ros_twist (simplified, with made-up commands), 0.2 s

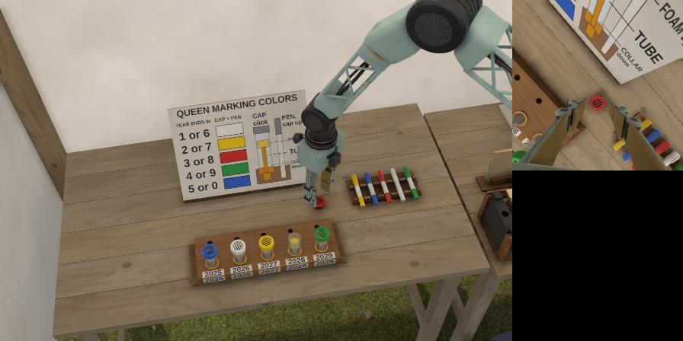R 667 -524 62, 1 1 -100, -76 -65 -1, 61. Base. Camera 936 572 1540, -5 -64 -77, -99 15 -6

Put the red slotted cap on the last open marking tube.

twist: {linear: {x: -0.005, y: -0.002, z: -0.015}, angular: {x: 0.00, y: 0.00, z: 0.00}}
gripper: {position: 0.061}
cmd_vel: {linear: {x: 0.000, y: 0.000}, angular: {z: 0.00}}
